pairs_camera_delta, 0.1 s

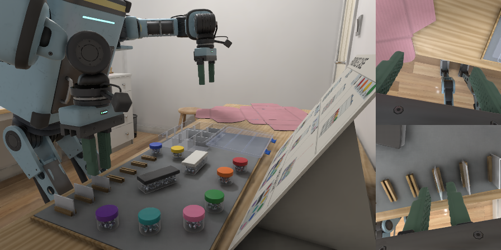R -170 78 497, 0 97 26, -43 24 -87, 23. L 74 -174 1008, 6 97 24, -44 24 -87, 90. Base. Camera 265, 0 -97 -26

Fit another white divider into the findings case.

R: position x=-1 y=+16 z=+3 rotation rx=+0.1 ry=-0.7 rz=+0.0 grip=-9 | L: position x=+0 y=+0 z=+0 | base forward=+0 left=+0 turn_left=+0.0
